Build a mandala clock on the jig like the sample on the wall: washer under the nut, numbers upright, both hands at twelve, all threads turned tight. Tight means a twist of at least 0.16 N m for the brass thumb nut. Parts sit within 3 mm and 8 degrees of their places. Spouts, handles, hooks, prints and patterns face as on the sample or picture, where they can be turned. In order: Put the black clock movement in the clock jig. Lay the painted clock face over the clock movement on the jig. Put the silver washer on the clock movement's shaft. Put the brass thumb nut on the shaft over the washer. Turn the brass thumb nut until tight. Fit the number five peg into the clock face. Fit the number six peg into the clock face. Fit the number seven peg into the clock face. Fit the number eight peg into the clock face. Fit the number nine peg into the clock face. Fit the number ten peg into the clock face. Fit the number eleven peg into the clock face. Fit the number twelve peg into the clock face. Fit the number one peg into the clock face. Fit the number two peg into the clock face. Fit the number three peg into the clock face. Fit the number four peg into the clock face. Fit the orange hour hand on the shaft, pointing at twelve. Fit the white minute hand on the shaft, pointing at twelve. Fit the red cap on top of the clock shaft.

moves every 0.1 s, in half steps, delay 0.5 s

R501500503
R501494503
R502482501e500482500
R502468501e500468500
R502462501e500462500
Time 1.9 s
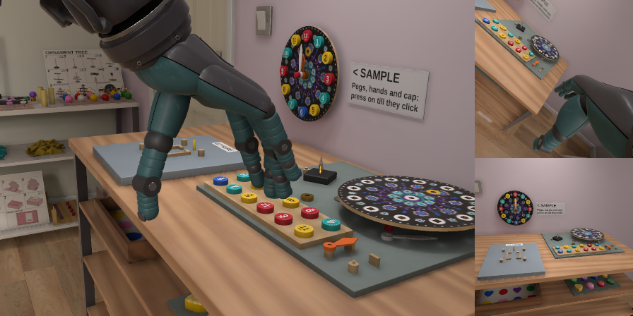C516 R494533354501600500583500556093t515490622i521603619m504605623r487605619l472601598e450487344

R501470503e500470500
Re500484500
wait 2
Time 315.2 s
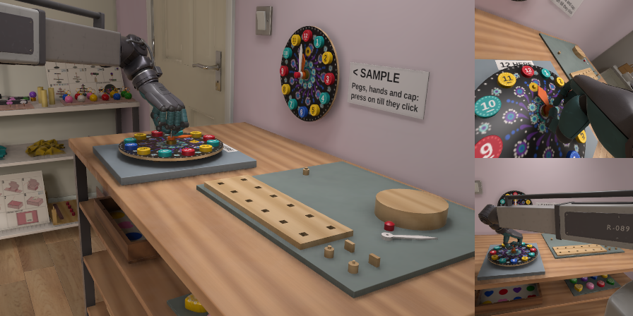C516 R459568552500600500586500449000t518538604i519558604m507533579r492530572l483531564e426516539

R582490408500516500500t500491500i499509501m500501502r500500501l500501502
R582496408498516499500
R581500410498516499500m500501501
R581500410498516499500
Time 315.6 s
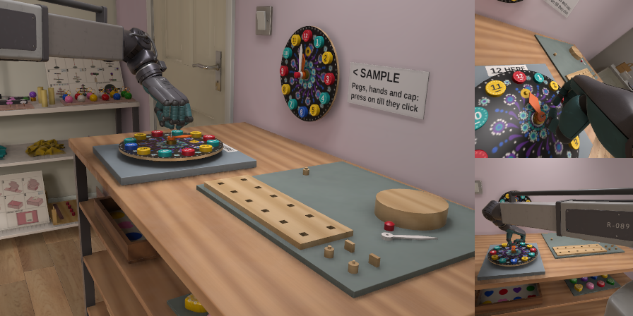C516 R463564548500600500584500446000t518537604i519559604m506535584r491531576l482531568e429512536

R584500409498516499500
R584500409499516497500
R582502408499516497500
R582504408498516499500
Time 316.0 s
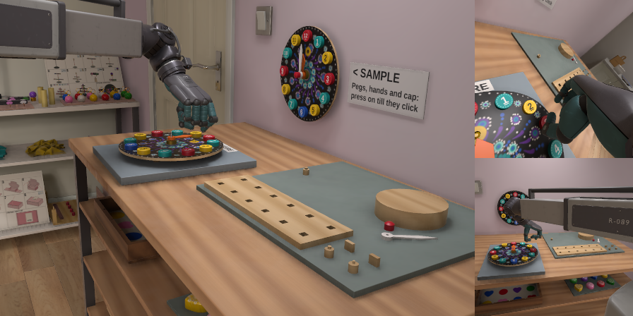C516 R479561529500600500578500437009t518528604i518568605m506536586r491531578l482532570e444510522

R582504408498516499500
R584506409498514499500
R582508408499514497500
R582508408499516497500
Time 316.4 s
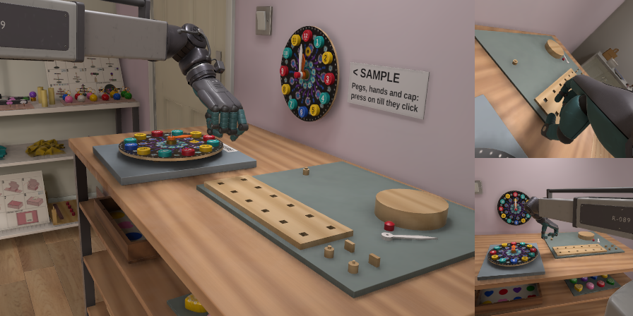C516 R496561510500600499570499429011t518527604i518569605m506536587r491531578l482533570e459510507

R582510408498516499500
R584512409498516499500
R584514409498516499500
R581516410499516497500
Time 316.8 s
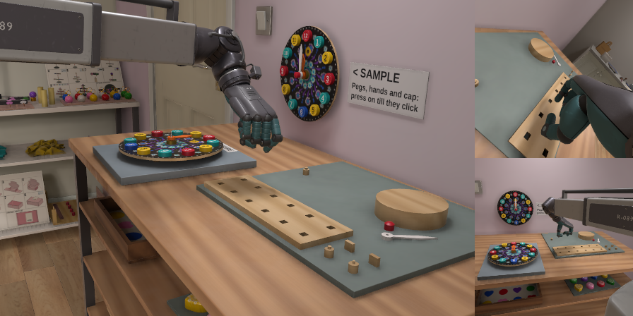C516 R513562491500600499562499421011t518527604i518569605m506536587r491531578l482533570e476511493

R581518410499516497500
R581518410498516499500
R580520412498516499500
R576522417498514499500
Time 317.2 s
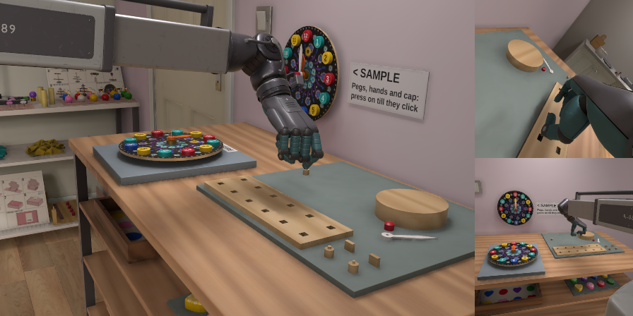C516 R531564471500600498552498415011t518527604i518569605m506536587r491531578l482533570e493513479

R558524433499510497500
R541522454499508497500
R520516478
R507510494
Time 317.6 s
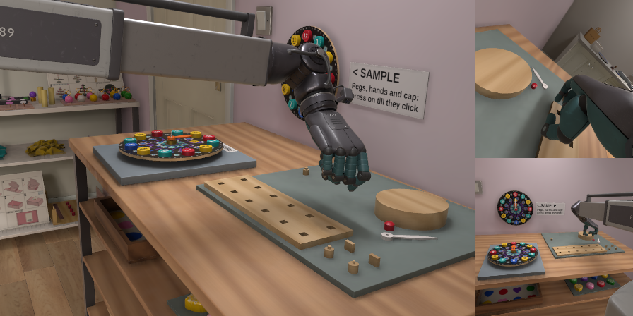C516 R548568452501600498542498409011t518527604i518569605m506536587r491531578l482533570e511516465

hold
hold
hold
hold
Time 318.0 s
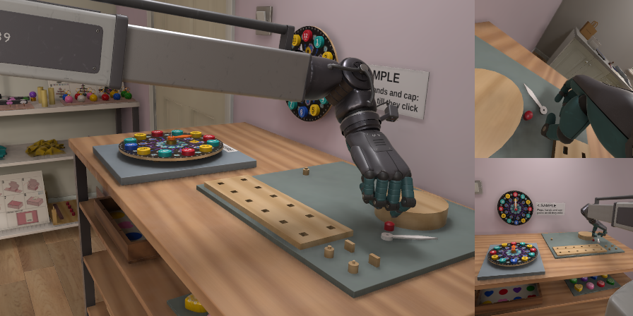C516 R561573438501600497534497406011t518527604i518569605m506536587r491531578l482533570e524521455

hold
hold
hold
hold
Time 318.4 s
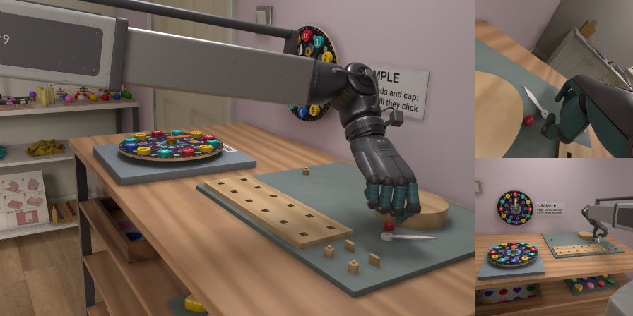C516 R561574437501600497533496406011t518527604i518569605m506536587r491531578l482533570e525522454

hold
R499502502
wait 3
R500504500
R500510500
R500520500
R500526500
R497530501
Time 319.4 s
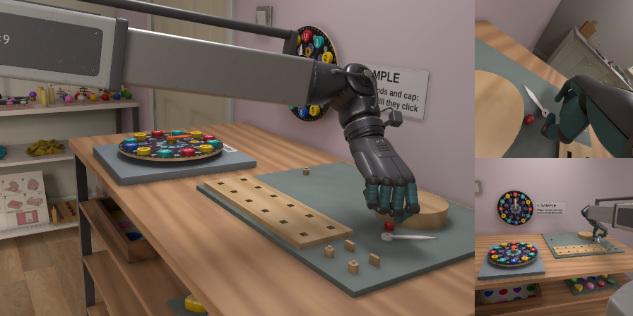C516 R561574437501600497533496406011t518527604i518569605m506536587r491531578l482533570e525522454

R497528501
R499522502
R500516500
R500510500
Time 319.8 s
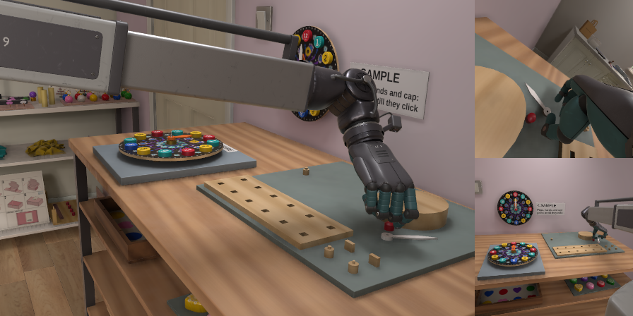C516 R561577437501600497533496406011t518527604i518569605m506536587r491531578l482533570e525524454

R500506500
Rt500502500i500499500l501500501
Rt500505500i500495500
Rt500509500i501492499
